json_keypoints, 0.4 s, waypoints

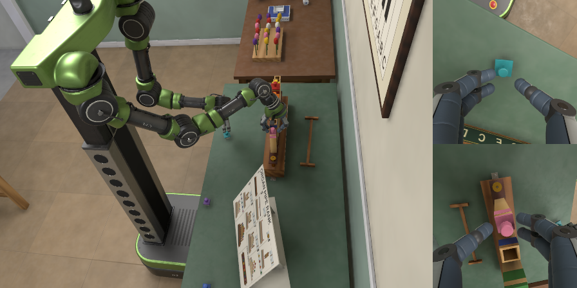R 592 121 272, -11 -1 -99, -99 5 11, 32, tips 0 -25 145, 12 24 146, -12 24 146. L 328 301 80, 0 0 -100, -35 94 0, 26, tips 0 22 146, 12 -21 146, -12 -21 147. Base. Camera 695 -962 1481, -21 62 -76, 98 16 -14
{"right": {"points": [604.9, 122.9, 391.5, 617.7, 120.2, 269.4, 565.8, 122.6, 275.1], "thumb": [0.0, -25.4, 145.3], "index": [11.5, 23.7, 146.3], "middle": [-11.5, 24.3, 146.2]}, "left": {"points": [327.6, 300.9, 200.3, 319.5, 322.5, 80.3, 335.6, 279.3, 80.3], "thumb": [0.0, 22.3, 145.7], "index": [11.5, -20.8, 146.4], "middle": [-11.5, -21.1, 146.8]}, "base": [0.0, 0.0, 0.000]}

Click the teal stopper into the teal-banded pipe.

{"right": {"points": [605.1, 123.1, 425.0, 618.7, 120.5, 302.8, 565.3, 123.0, 308.7], "thumb": [0.0, -26.3, 145.5], "index": [11.5, 25.0, 146.8], "middle": [-11.5, 25.5, 146.8]}, "left": {"points": [327.6, 300.9, 200.0, 319.5, 322.6, 80.0, 335.6, 279.2, 80.0], "thumb": [0.0, 22.5, 145.8], "index": [11.5, -21.4, 146.9], "middle": [-11.5, -21.2, 147.1]}, "base": [-0.1, -0.1, 0.000]}
